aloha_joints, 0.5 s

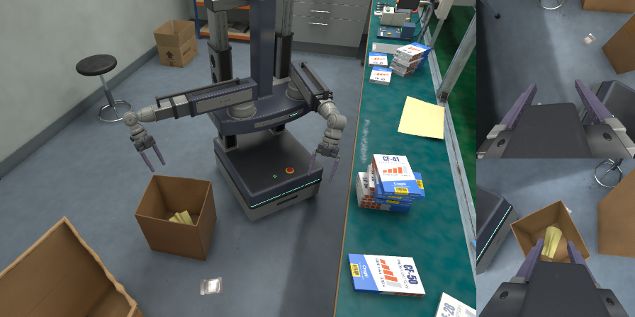R joints 93 51 61 28 -102 -111, 136 -638 554, 46 18 -87, 37 -93 0, 48. L joints -14 2 10 20 -68 -44, 519 -27 554, 29 -40 -87, -81 -58 0, 80. Torso joints 271. Camera 1161 -668 1490, -67 28 -69, 42 91 -4
[-0.246, 0.002, 0.010, 0.354, -1.181, -0.776, 1.00, 1.618, 0.051, 0.061, 0.483, -1.778, -1.944, 0.60, 0.271]

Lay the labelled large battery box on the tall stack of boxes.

[-0.246, 0.002, 0.010, 0.355, -1.181, -0.777, 1.00, 1.585, 0.054, 0.064, 0.520, -1.756, -1.887, 1.00, 0.271]
